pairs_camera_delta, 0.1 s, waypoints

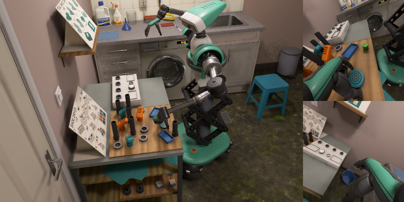R 18 -545 2059, 7 91 41, -99 10 -5, 96, tips 15 -12 123, 21 106 124, 4 106 125, -13 107 122, -28 104 102. L 83 153 1653, 27 71 65, 53 46 -72, 45, tips 15 -5 125, 15 -87 125, 6 -43 74, -10 -40 66, -22 -39 59. Base. Camera 1118, -6 -81 -58

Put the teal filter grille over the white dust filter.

R: position x=+1 y=+1 z=+0 rotation rx=+0.1 ry=+0.2 rz=+0.0 | L: position x=+1 y=+3 z=+3 rotation rx=+0.3 ry=-0.3 rz=+0.4 grip=-3 thumb thumb_x=+0 thumb_y=-2 thumb_z=+0 index index_x=+0 index_y=+4 index_z=+0 middle middle_x=+0 middle_y=+0 middle_z=+0 ring ring_x=+0 ring_y=+0 ring_z=+0 little little_x=+0 little_y=+0 little_z=+0 | base forward=+1 left=+0 turn_left=+0.0
